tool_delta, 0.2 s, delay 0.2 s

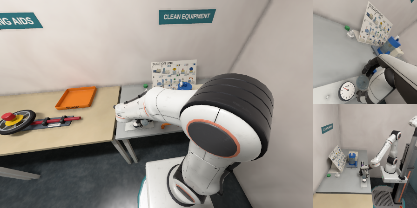R -81 644 420, 0 100 -1, 60 0 80, 64, tips 21 24 176, 33 109 178, 9 109 178, -14 57 94, -31 56 85. Base. Camera 691, 0 74 68, 100 0 0

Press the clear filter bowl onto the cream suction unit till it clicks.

R500500505500500500485t500508500i500492500m500491500r500500499l500500500 B500500500
